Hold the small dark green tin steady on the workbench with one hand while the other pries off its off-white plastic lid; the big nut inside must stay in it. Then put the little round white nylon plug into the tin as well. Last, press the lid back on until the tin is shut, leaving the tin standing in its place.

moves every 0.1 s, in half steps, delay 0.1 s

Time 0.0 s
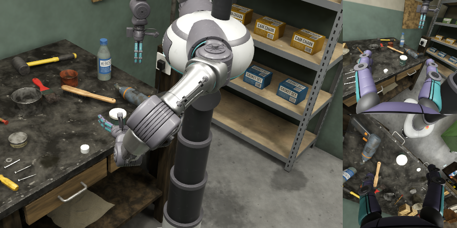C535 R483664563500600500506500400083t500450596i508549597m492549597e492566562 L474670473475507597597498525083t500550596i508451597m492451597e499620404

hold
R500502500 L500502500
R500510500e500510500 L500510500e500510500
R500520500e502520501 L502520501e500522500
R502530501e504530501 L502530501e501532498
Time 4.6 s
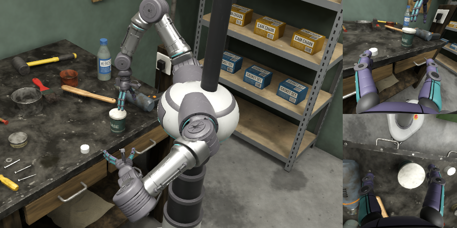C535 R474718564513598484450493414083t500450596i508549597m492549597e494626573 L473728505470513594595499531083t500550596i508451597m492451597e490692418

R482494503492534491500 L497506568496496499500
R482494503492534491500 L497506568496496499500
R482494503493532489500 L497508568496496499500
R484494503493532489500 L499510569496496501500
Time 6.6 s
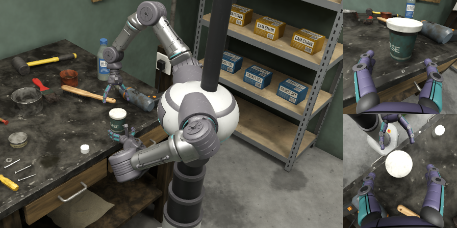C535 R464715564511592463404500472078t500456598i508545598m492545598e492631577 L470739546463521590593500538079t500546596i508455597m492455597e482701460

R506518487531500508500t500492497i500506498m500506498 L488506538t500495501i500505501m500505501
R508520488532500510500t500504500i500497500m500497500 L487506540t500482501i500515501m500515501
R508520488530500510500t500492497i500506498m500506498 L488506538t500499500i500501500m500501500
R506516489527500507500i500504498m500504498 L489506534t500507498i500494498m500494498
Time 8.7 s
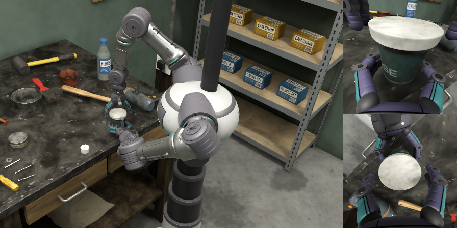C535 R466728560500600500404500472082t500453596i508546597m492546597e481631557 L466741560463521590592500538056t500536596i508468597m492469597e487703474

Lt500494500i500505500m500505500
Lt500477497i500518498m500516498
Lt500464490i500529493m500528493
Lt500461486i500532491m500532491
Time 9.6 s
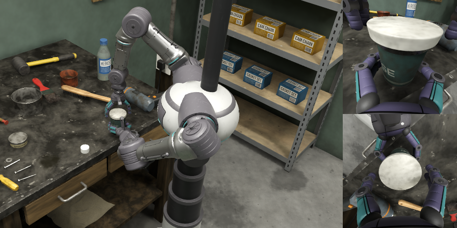C535 R466728560500600500404500472079t500455596i508545597m492545597e481631557 L466741560463521590592500538050t500531595i508470597m492470597e487703474

Rt500510500i500490500m500490500
Rt500509500i500490500m500490500
Rt500504500i500499500m500499500
Rt500511502i500489501m500489501
Rt500527498i500476498m500476498
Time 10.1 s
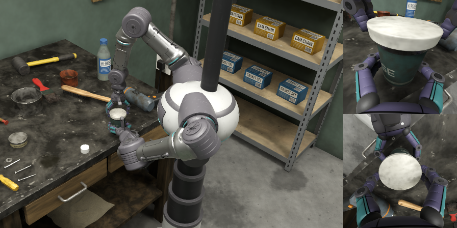C535 R466728560500600500404500472063t500462596i508537597m492537597e481631557 L466741560463521590592500538050t500531595i508470597m492470597e487703474

Rt500539491i500466494m500466494
R502498501501500504500i500468494 L500502500
R502496501499500508500t500540487i500466492m500466492 L500506500
R502492501497500510500 L500506500500500500500
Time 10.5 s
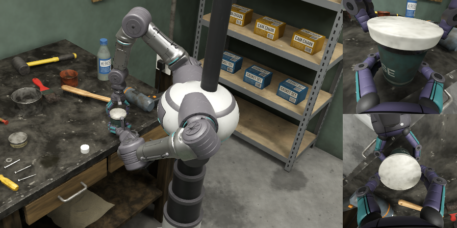C535 R466728560499600500404499472060t500464597i508535597m492535597e481631557 L466741560463521590592500538050t500531595i508470597m492470597e488703474

R502486501497498510500m500465492
R500482500499498504500
R498478499501500496500
R498478499503500490500 L500500500
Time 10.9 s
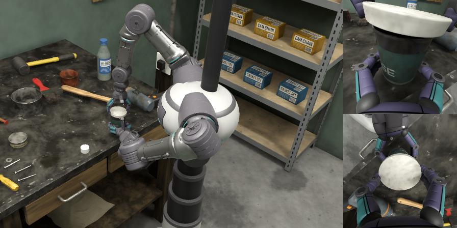C535 R466725560494600498404493472059t500464596i508535597m492535597e484629559 L466741560462520590592500538050t500531595i508470597m492470597e488703474

R500480500503500490500 L500498500
R500488500502500494500
hold
hold
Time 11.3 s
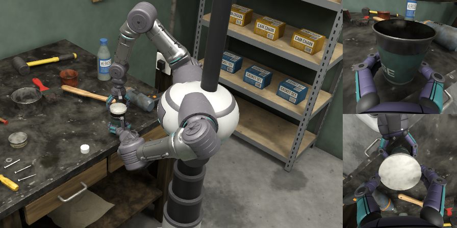C535 R466721560499600500404499472059t500464596i508535597m492535597e485626555 L466741560463521590592500538050t500531595i508470597m492470597e488703474

R490502499500506500500
R477502495500512500500
R460502487500520500500
R447504483500526500500
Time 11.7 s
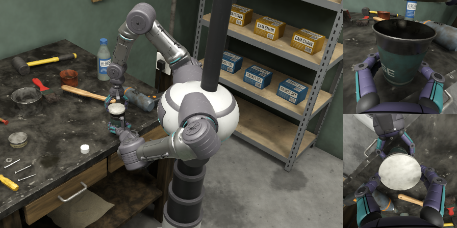C535 R463721560499600500403500476059t500464596i508535597m492535597e484627554 L466741560463521590592500538050t500531595i508470597m492470597e488703474

R440508483498530499500
R442514484500534500500
R448520485500536500500
R454526487500534500500
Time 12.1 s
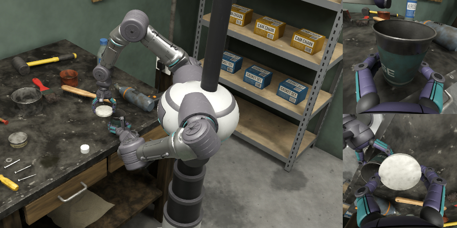C535 R451723556500600500400500498059t500464596i508535597m492535597e479633549 L466741560463521590592500538050t500531595i508470597m492470597e488703474

R464536488500534500500
R471544491499534502500
R479550493499534502500
R484554497500534500500
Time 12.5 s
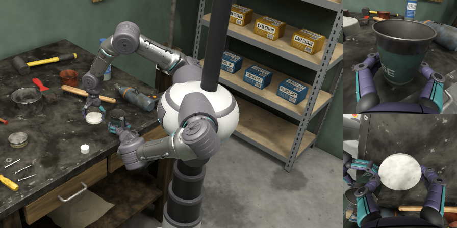C535 R443731553500600500403500524059t500464596i508535597m492535597e473642545 L466741560463521590592500538050t500531595i508470597m492470597e488703474

R492554499500530500500
R498548499500524500500
R500534500500516500500
R500524500
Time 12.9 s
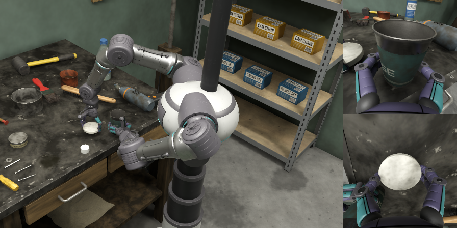C535 R441742553500600500411500545059t500464596i508535597m492535597e469653544 L466741560463521590592500538050t500531595i508470597m492470597e488703474

R500518500500502500500
R502516501
hold
R500502500
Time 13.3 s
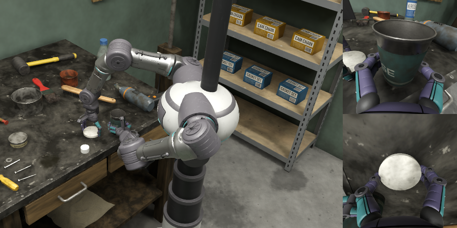C535 R441747553500600500412500548059t500464596i508535597m492535597e468657544 L466741560463521590592500538050t500531595i508470597m492470597e488703474

R501502498500500500500
hold
hold
R500500500500500500500
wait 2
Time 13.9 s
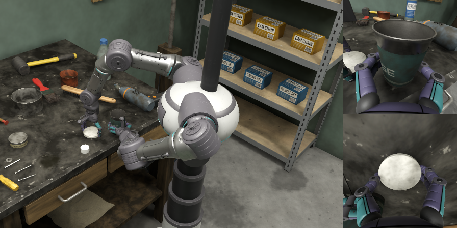C535 R441747553499600500412499548059t500464596i508534597m492535597e468657544 L466741560463521590592500538050t500531595i508470597m492470597e488703474

hold
Rt500536492i500471495m500470495
Rt500516500i500487500m500487500
Rt500499500i500500501m500500501
Ri500501500m500501500
Rm500501500
Rt500501500i500501500m500501500
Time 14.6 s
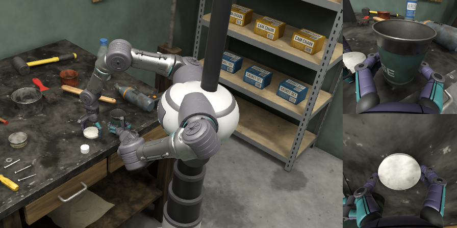C535 R441747553499600500412499548064t500461596i508536597m492536597e468656544 L466741560463521590592500538050t500531595i508470597m492470597e488703474

Rt500499500i500502500m500502500
Rt500494500i500506500m500506500
Rt500492500i500509500m500509500
Rt500496500i500507500
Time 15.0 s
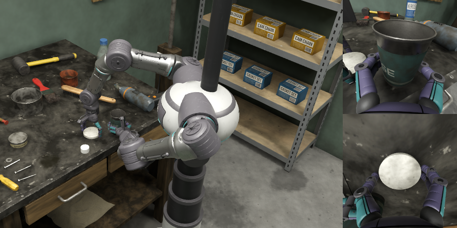C535 R441747553500600500412499548071t500458596i508540597m492540597e468657544 L466741560463521590592500538050t500531595i508470597m492470597e488703474

Ri500502500m500503500
Rt500502500
R500498500i500499500
R500488500t500502500m500498500
R503476499498502499500t500510502i500494502m500494502
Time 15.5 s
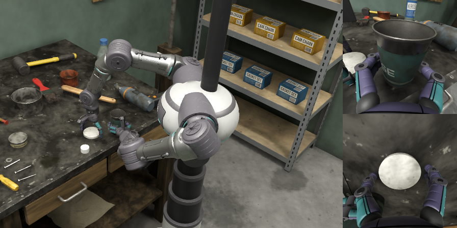C535 R441747553500600500412500548077t500456596i508544597m492545597e468657544 L466741560463521590592500538050t500531595i508470597m492470597e488703474

R502470494494508506500t500520501i500486502m500486502
R502472488487516513500t500498499i500500499m500499499
R502476480484522516500
R503480472484524518500i500507498m500506498
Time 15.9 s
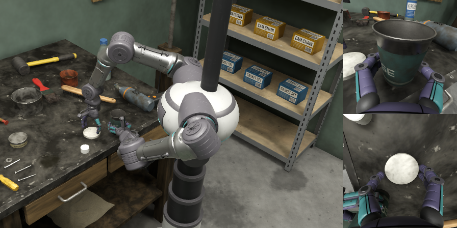C535 R441741551493600494417498555062t500465597i508538598m492538598e470651546 L466741560463521590592500538050t500531595i508470597m492470597e488703474

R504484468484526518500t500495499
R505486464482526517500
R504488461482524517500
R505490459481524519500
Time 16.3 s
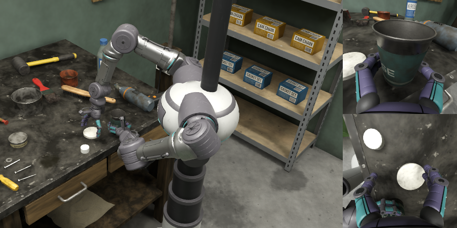C535 R442738544478596484429496570074t500457596i508543597m492542597e472646554 L466741560463521590592500538050t500531595i508470597m492470597e488703474

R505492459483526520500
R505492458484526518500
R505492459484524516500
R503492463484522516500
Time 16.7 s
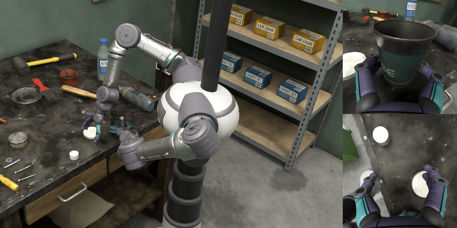C535 R442736534462590478444497583075t500457596i508543597m492542597e474648566 L466741560463521590592500538050t500531595i508470597m492470597e488703474

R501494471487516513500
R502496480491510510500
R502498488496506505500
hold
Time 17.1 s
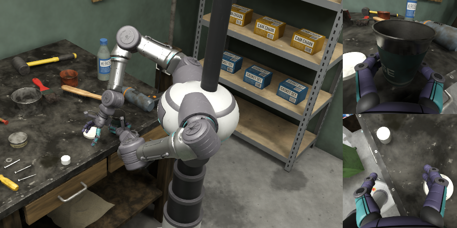C535 R443735529452584475454500589075t500457596i508543597m492542597e475654572 L466741560463521590592500538050t500531595i508470597m492470597e488703474

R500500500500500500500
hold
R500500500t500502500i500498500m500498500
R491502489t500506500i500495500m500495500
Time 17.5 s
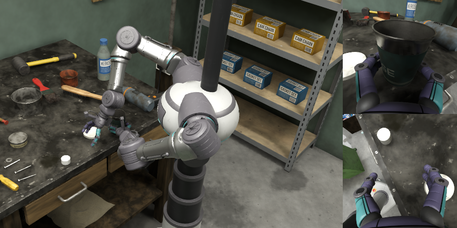C535 R443735529452584475454500589074t500457596i508543597m492542597e475655572 L466741560463521590592500538050t500531595i508470597m492470597e488703474

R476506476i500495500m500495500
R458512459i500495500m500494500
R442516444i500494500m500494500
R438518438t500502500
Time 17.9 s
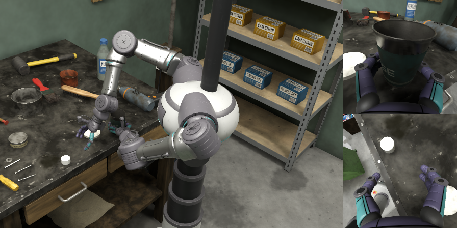C535 R436737522452584475454500589063t500462596i508537597m492536597e472656565 L466741560463521590592500538050t500531595i508470597m492470597e488703474

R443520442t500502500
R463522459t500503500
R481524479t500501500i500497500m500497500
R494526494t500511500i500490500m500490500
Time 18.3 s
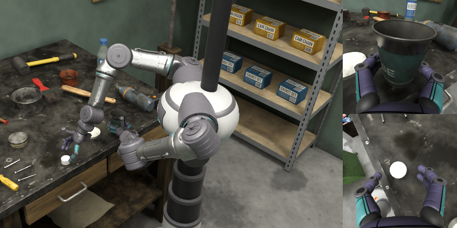C535 R426741511452584475454500589057t500465596i508533597m492533597e468660549 L466741560463521590592500538050t500531595i508470597m492470597e488703474

R498526499t500501500i500500501m500501500
R500518500i500503500m500503500
Rt500497500
R502500501
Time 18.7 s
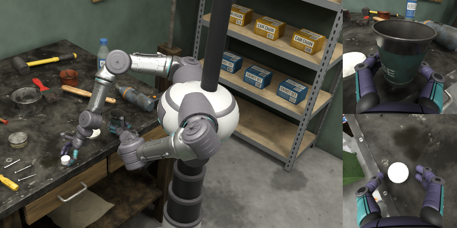C535 R425746511452584475454500589053t500467596i508531597m492531597e467665548 L466741560463521590592500538050t500531595i508470597m492470597e488703474

Ri500501500
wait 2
R498496499t500504500i500497500m500497500
R496494499t500507500i500494500m500493500
Rt500510500i500491500m500490500
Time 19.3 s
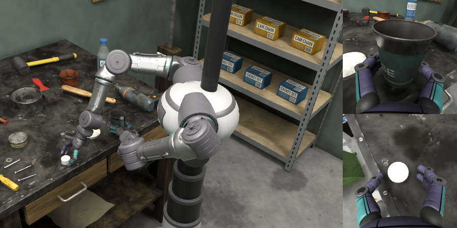C535 R425746511452584475454500589054t500468596i508533597m492532597e467665548 L466741560463521590592500538050t500531595i508470597m492470597e488703474

Rt500509500i500489500m500489500
Rt500507500i500488500m500488500
Rt500507500i500488500m500488500
Ri500495500m500495500
